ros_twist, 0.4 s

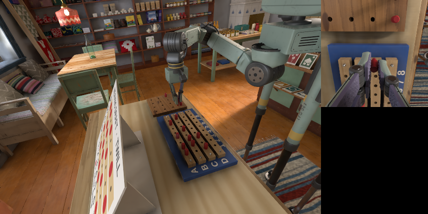R 601 48 116, 0 -1 -100, -94 -33 0, 10. Base. Camera 604 661 472, 11 -83 -54, -99 -6 -11

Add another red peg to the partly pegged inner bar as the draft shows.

twist: {linear: {x: -0.079, y: 0.207, z: -0.002}, angular: {x: 0.00, y: 0.00, z: 0.00}}
gripper: {position: 0.000}
cmd_vel: {linear: {x: 0.000, y: 0.000}, angular: {z: 0.000}}
